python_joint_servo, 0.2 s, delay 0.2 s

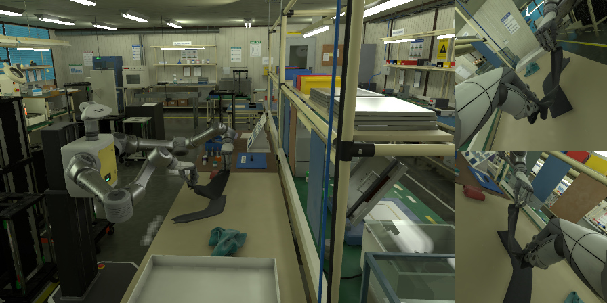R joints 59 60 -50 138 44 -72 60, 582 -99 953, 24 14 -96, 83 49 27, 0, tips 18 44 134, 27 56 136, 6 45 132, -11 51 131. L joints 68 40 -29 73 106 -84 -46, 735 130 951, 1 -28 -96, -3 96 -28, 0, tips 17 -41 134, 25 -53 135, 4 -50 135, -11 -51 132. Torso joints 573. Base. Camera 840 -1691 1560, -5 96 -27, 100 4 -1
right.servo_j([1.031, 1.041, -0.866, 2.412, 0.762, -1.258, 1.044])
right.gripper.move(0.000)
right.move_thumb(0.018, 0.044, 0.134)
right.move_index(0.027, 0.056, 0.136)
right.move_middle(0.006, 0.045, 0.132)
right.move_ring(-0.011, 0.051, 0.131)
left.servo_j([1.187, 0.698, -0.502, 1.268, 1.842, -1.466, -0.807])
left.gripper.move(0.000)
left.move_thumb(0.017, -0.041, 0.134)
left.move_index(0.025, -0.053, 0.135)
left.move_middle(0.004, -0.050, 0.135)
left.move_ring(-0.011, -0.051, 0.132)
torso.move(0.573)
base.move(0.000, 0.000, 0.000)

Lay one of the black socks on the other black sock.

right.servo_j([0.887, 1.282, -0.747, 2.384, 0.915, -1.022, 0.863])
right.move_thumb(0.021, 0.076, 0.118)
right.move_index(0.019, 0.034, 0.126)
right.move_middle(0.006, 0.041, 0.130)
right.move_ring(-0.011, 0.052, 0.131)
left.servo_j([1.242, 0.566, -0.552, 1.242, 1.756, -1.385, -0.730])
left.move_thumb(0.021, -0.074, 0.118)
left.move_index(0.019, -0.033, 0.125)
left.move_middle(0.005, -0.042, 0.130)
